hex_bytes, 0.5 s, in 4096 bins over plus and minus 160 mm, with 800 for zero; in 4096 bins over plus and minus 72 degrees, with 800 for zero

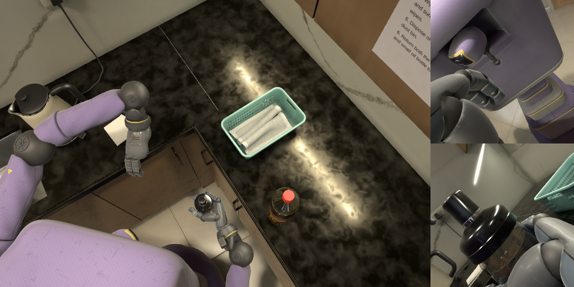R -144 999 214, -94 5 33, 33 0 94, 19, tips 16 17 105, 26 51 104, 7 51 104. L -286 867 322, 0 100 0, 12 0 99, 83, tips 17 11 104, 26 -92 107, 7 -92 107. Camera 1108, -8 92 38, 100 8 0

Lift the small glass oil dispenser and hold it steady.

87E993DE97EB8047FBF3F80080080080080E80F8008008007F58038397FC7FB878000800800800800800800800800800
